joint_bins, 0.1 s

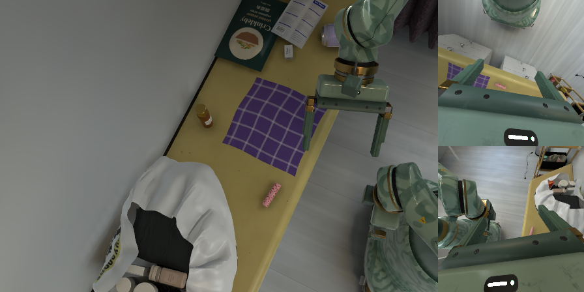R joints 61 36 -88 99 111 -45 133, 392 0 1106, -5 76 -65, 98 17 13, 110. L joints 2 1 -39 90 37 -110 74, 281 48 896, 0 0 -100, 0 100 0, 110. Torso joints 561. Base. Camera 417 259 1890, 23 -25 -94, -95 -27 -15

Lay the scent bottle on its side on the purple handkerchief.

135 131 122 128 127 115 135 255 128 128 128 128 128 128 128 255 128 128 128 128
